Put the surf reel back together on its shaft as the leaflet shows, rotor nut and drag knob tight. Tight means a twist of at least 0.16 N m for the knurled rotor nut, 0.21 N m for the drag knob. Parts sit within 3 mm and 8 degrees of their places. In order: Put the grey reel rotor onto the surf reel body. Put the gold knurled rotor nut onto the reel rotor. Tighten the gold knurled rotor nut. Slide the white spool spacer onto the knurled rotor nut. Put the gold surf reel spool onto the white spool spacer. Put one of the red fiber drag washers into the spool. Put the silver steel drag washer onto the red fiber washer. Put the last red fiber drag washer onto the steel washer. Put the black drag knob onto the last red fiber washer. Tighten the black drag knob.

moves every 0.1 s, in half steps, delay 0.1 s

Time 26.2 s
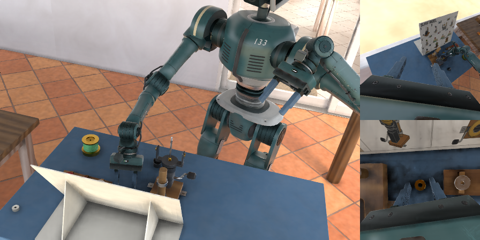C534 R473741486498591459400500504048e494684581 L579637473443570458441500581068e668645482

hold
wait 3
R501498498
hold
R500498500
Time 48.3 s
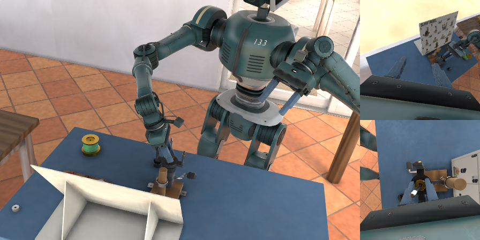C534 R512705492541591496490501401026e484650569 L578637473443570458442500581068e668645482

R500500500500502500500
R499500497499522502500
R499500497499548502500
R498500495499574502500
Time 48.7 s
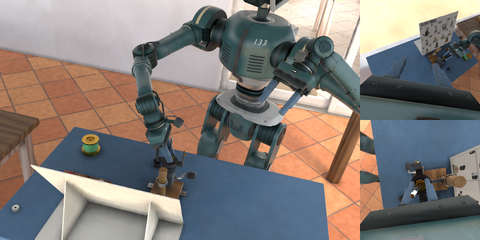C534 R512705492539592492478500402025e482650570 L579637473443570458441500581068e668645482

R498502495500592500500
R497502497500596500500
R497502497502594501500
R497502497502594501500e491494512
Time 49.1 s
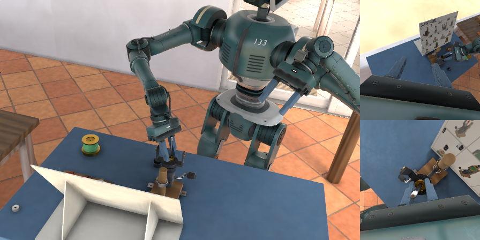C534 R512705491525591468423499436025e475650579 L579637473443570458442500581068e668645482

R496502499502594501500
R496502499501596498500
R496502499501600498500
R496502500503606499500
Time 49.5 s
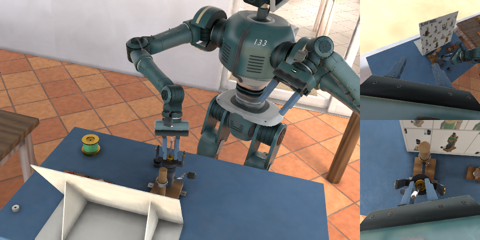C534 R511705491499591459400499502025e475648579 L579637473443570458441500581068e668645481

R496502500503610499500
R495502502500614500500
R495502502500618500500
R497502503500618500500
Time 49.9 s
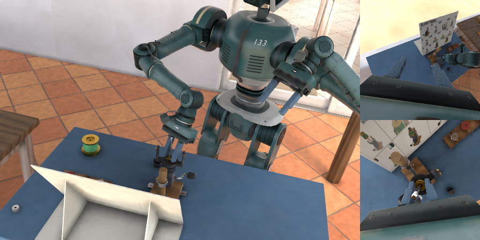C534 R510705491469591473433500574025e483650569 L579637473443570458441500581068e667645481

R499502504502616501500
R499502504502616501500
R500502504500616500500
R501502503500616500500
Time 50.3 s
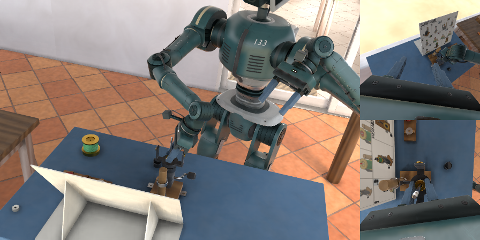C534 R510705492459591506514499599025e497653558 L579637473443570458441501581068e667645481

R501502503500606500500
R502502501499584502500
R502502501500554500500
R501502498500524500500
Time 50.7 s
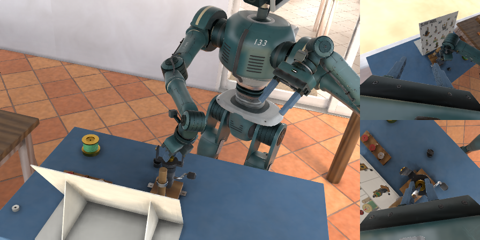C534 R510705493472591531574500567025e510652550 L579637473443570458441500581068e667645481

R501502498
hold
hold
R501502498498500499510
R501502498498500499507
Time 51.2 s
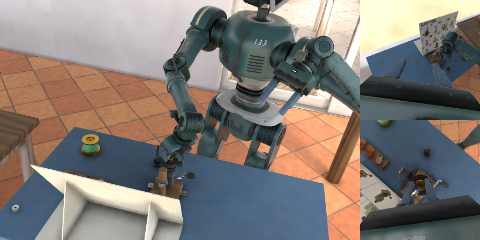C534 R510705493474591532578500563025e513652549 L579637473443570458441500581068e668645481

hold
hold
R500498500501486498500
R498492499501460498500
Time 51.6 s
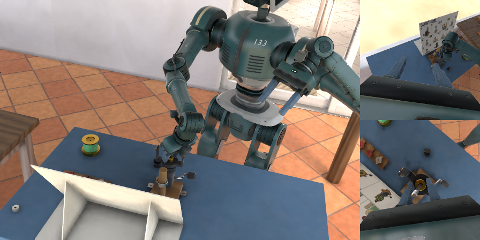C534 R510705493474591532577500563032e512652550 L579637473443570458441500581068e668645481

R497486497498432499500
R497488497498404499500e439488525
R497492497500390500500e430482535
R499498497500386500500
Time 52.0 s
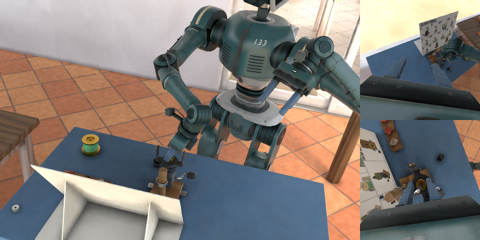C534 R510703492461591512530500595032e503651554 L579637473443570458441500581068e668645482

R501500496501386498500
R502500494501384498500
R502500494499384497500e437498557
R503500497499386497500
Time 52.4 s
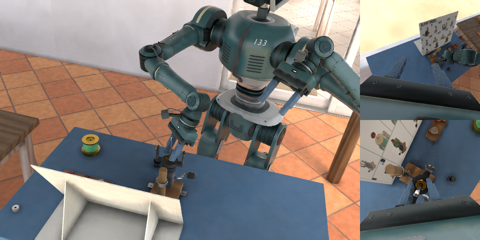C534 R510703491465591479447499585032e489648563 L579637473443570458442500581068e668645482

R503498497498386499500
R505500498500388500500
R504500500500392500500
R504498500499398497500
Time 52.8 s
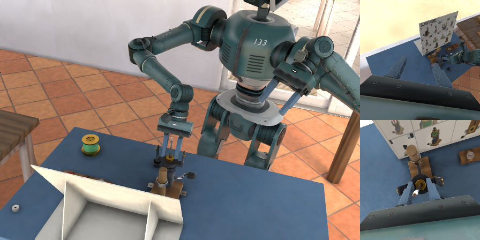C534 R511703491492592461402499518032e477647576 L578637473443570458442500581068e668645482

R503498499499402497500
R504500501498402499500
R504500501498404499500
R503504503500402500500
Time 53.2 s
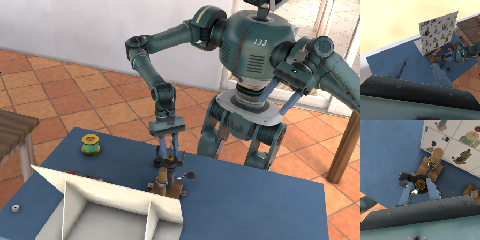C534 R511702491521591466415500447032e474648581 L579637473443570458441500581068e668645482

R503506503500400500500
R503508503498404499500
R503510503498418499500
R503512503498440499500
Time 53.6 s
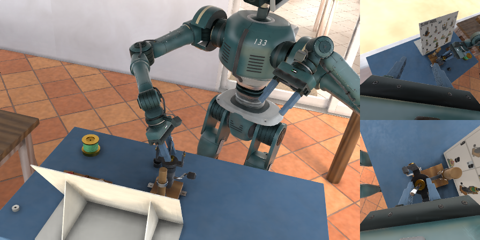C534 R512704492539591488469500405032e479650574 L579637473443570458441500581068e668645482

R501506503500470500500
hold
R498500499499498502500
hold
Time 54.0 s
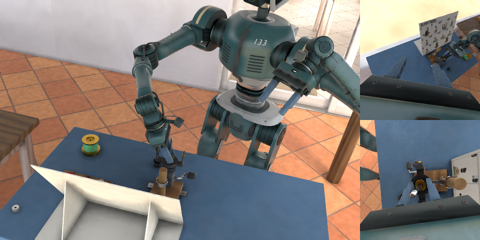C534 R512705492541591496489501401032e483650569 L578637473443570458441500581068e668645482

hold
R500500500500502500467
hold
hold
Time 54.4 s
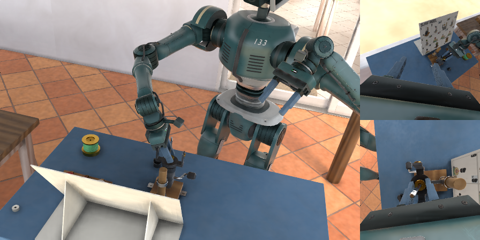C534 R512705492540591496489500401026e483650569 L579637473443570458441500581068e668645482

hold
R500500500500510500500
R499500497500534500500
R499500497500560500500
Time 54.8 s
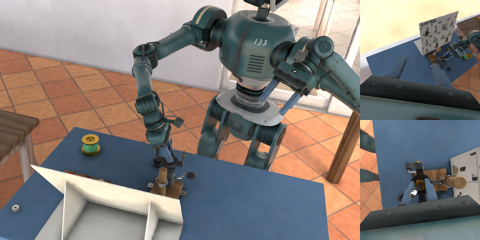C534 R512705492540591493483500402025e483650570 L579637473443570458441500581068e668645482

R498502495500582500500
R497502497502594501500
R497502497502596501500
R497502497502594501500
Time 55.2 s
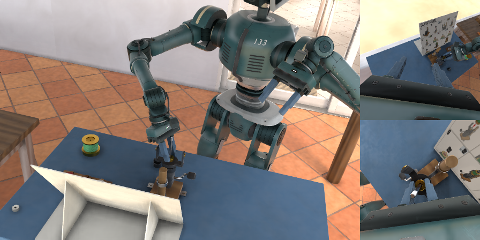C534 R512705491528591471429500430025e476650578 L579637473443570458442500581068e668645482

R497502497502592501500e495498507
R496502499502594501500
R496502499501598498500
R496502499501604498500
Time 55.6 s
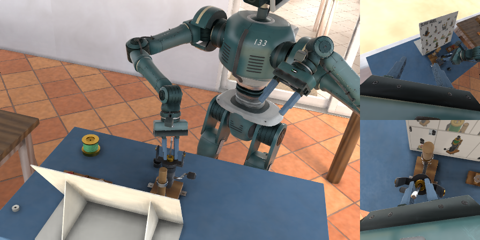C534 R511705491502591460400499492025e475649580 L579637473443570458442500581068e668645482

R496502500502610501500
R496502500502612501500
R495502502500616500500
R495502502500618500500
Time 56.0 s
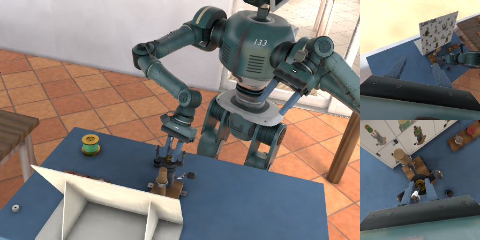C534 R510705491472591470425499567025e482650571 L579637473443570458441500581068e667645481

R497502503500618500500
R499502504500616500500
R499502504500616500500
R501502503500616500500
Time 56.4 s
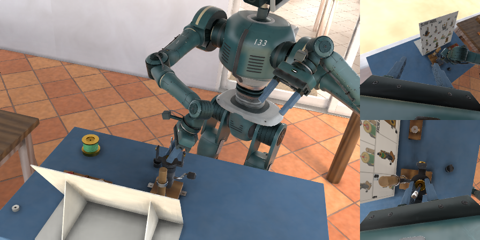C534 R510705492459591502503500600025e495653559 L579637473443570458441501581068e667645481

R501502503500612500500
R501502503500594500500
R502502501500570500500
R502502501500540500500
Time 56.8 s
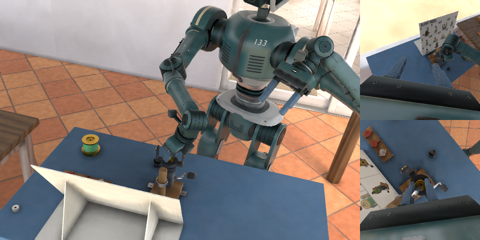C534 R510705493471591529570500571025e509653551 L579637473443570458441500581068e667645481

R501502498500514500500
hold
hold
R501502498500500500510
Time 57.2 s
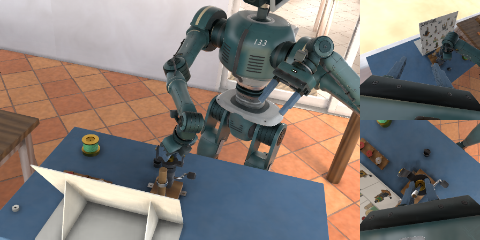C534 R510705493474591532578500562025e513652550 L579637473443570458441500581068e668645481

R501502498500500500508
R500502500
hold
R500500500500494500500
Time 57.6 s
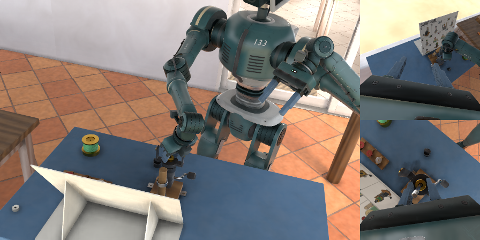C534 R510705493474591532578500562033e513652549 L579637473443570458441500581068e668645481

R500494500498474499500
R499488497499446497500
R495486496501416498500e448492523
R497490497500396500500e434482530
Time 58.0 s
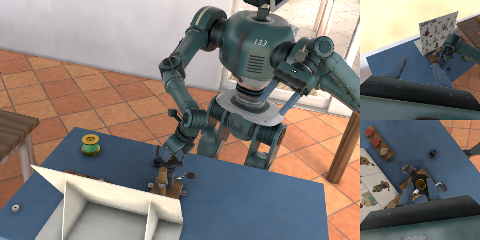C534 R510704492467591523557500582033e509653551 L578637473443570458442500581068e668645482

R499496497498388499500
R500500496501386498500
R500500496501384498500
R502498494501386498500
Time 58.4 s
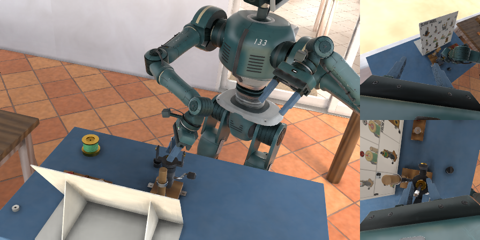C534 R510703492460591491477500597033e494650559 L579637473443570458442500581068e668645482

R503500497499386497500e437502561
R505500498499386497500
R503500497498386499500
R503500497500390500500
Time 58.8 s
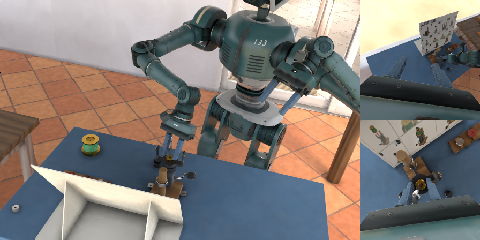C534 R510703491481591464411500547033e481649572 L578637473443570458442500581068e668645482

R504500500500396500500
R504498500498400499500
R504500501499402497500
R504500501501404498500
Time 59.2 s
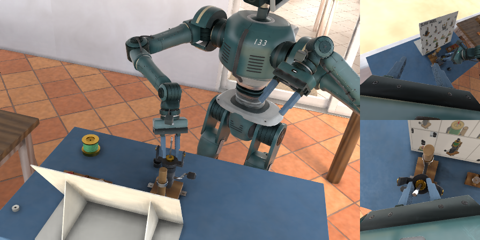C534 R511703491511592461404500472033e474648580 L579637473443570458442500581068e668645482

R504500501500402500500
R504502501498400499500
R503506503498400499500
R502510505498412499500
